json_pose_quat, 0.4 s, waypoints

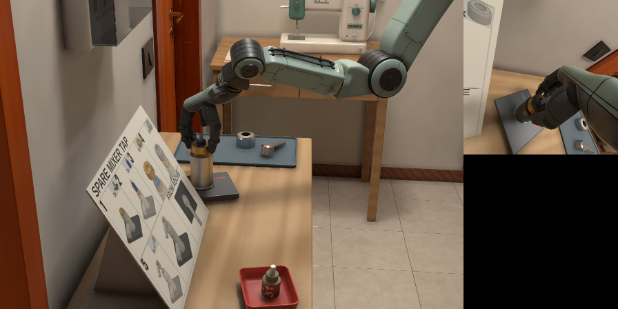R 603 354 131, 0 1 -100, 96 -27 0, 41, tips 19 26 149, 31 86 150, 8 86 149, -13 51 67. Base. Camera -116 1730 790, 38 -83 -41, -91 -42 0
{"arm": {"position": [0.603, 0.354, 0.131], "rotation": [0.004, -0.796, -0.605, -0.003], "gripper": 0.041, "thumb": [0.019, 0.026, 0.149], "index": [0.031, 0.086, 0.150], "middle": [0.008, 0.086, 0.149], "ring": [-0.013, 0.051, 0.067]}, "base": [0.000, 0.000, 0.000]}

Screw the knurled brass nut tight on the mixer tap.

{"arm": {"position": [0.604, 0.354, 0.132], "rotation": [-0.002, -0.941, -0.339, 0.001], "gripper": 0.026, "thumb": [0.021, 0.042, 0.146], "index": [0.030, 0.077, 0.148], "middle": [0.008, 0.080, 0.147]}}
